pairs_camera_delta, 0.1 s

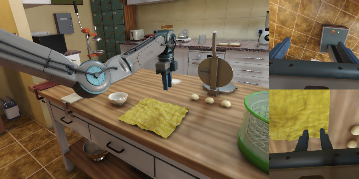R 149 -16 781, 13 91 39, 57 -39 72, 26. L -894 -235 949, 6 92 38, 92 9 -38, 110. Camera 427, -6 -92 -38

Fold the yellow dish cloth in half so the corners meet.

R: position x=+5 y=+28 z=+56 rotation rx=-1.3 ry=+0.0 rz=+0.3 | L: position x=+0 y=+0 z=-1
